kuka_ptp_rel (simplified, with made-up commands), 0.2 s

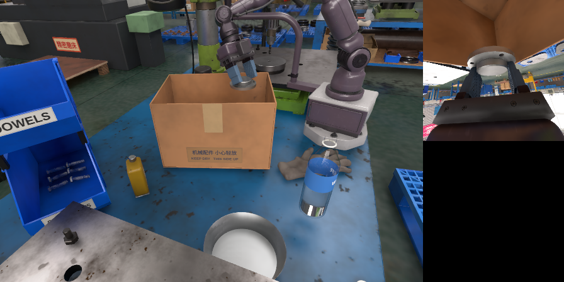R joints 50 29 10 84 22 82 -122, 358 -220 319, 12 49 -87, -97 24 0, 52. Camera 976 161 591, -62 -53 -57, -62 78 -6

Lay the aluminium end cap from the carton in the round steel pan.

PTP_REL {A1 -4.83, A2 -0.29, A3 0.33, A4 -0.78, A5 2.36, A6 -4.75, A7 11.00}
GRIP(42.3)
